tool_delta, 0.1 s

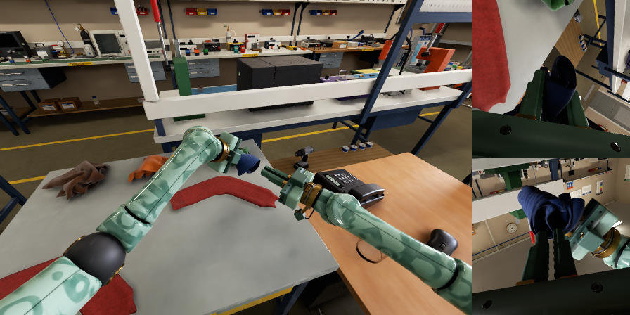R 92 366 400, -77 -3 63, -63 10 -77, 8. L 13 374 482, 49 64 59, 41 -77 49, 17. Base. Head -6 38. Camera 1320, 0 61 79, 100 0 0

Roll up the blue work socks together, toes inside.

R500499500499501499501 L502498497500500500494 B500500500 E500501
